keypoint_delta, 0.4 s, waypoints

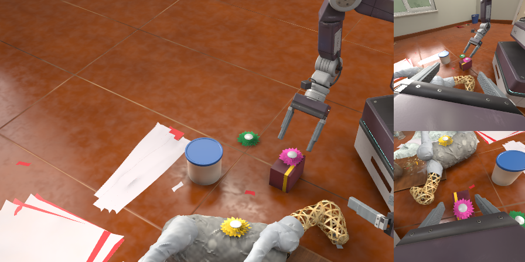R 267 1134 1128, -41 70 -58, -81 0 58, 88. L 375 945 734, -40 38 83, 90 31 29, 110. Camera 1287, -3 69 72, 100 4 0

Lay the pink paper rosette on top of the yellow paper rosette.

R512513521501500500501501500 L500500500500499499500499500
